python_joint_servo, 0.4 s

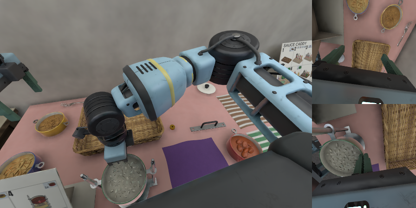R joints 120 9 -101 111 95 -78 16, 350 27 964, 0 0 -100, 100 -9 0, 3. L joints 128 43 -92 89 -78 100 -53, 530 261 1113, 0 1 -100, 99 -16 0, 110. Torso joints 452. Base. Head -18 46. Camera 163 -25 1368, 66 -22 -72, -31 -95 0
right.servo_j([2.087, 0.156, -1.760, 1.940, 1.653, -1.363, 0.279])
right.gripper.move(0.003)
left.servo_j([2.226, 0.755, -1.599, 1.553, -1.369, 1.746, -0.919])
left.gripper.move(0.110)
torso.move(0.452)
base.move(0.000, 0.000, 0.000)
head.move(-0.316, 0.800)

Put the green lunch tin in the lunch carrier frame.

right.servo_j([2.068, 0.154, -1.773, 1.935, 1.637, -1.352, 0.279])
right.gripper.move(0.000)
